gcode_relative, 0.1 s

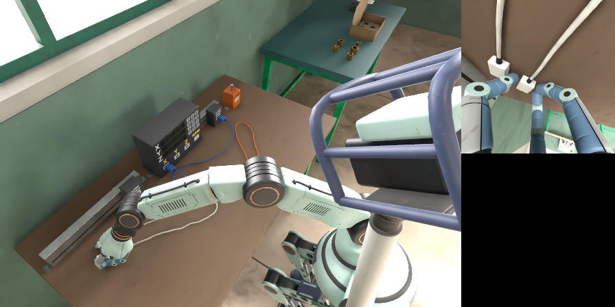R 574 503 14, 27 46 -84, -87 49 -1, 22, tips 0 -44 147, 5 2 144, -8 3 146. Base. Camera 92 557 885, 35 -55 -76, -84 -55 1

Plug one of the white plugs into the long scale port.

G91 G1 X0.0 Y0.0 Z0.0 A0.0 B0.0 C0.0 S5.8
M100 (thumb) 0.0 0.9 0.1
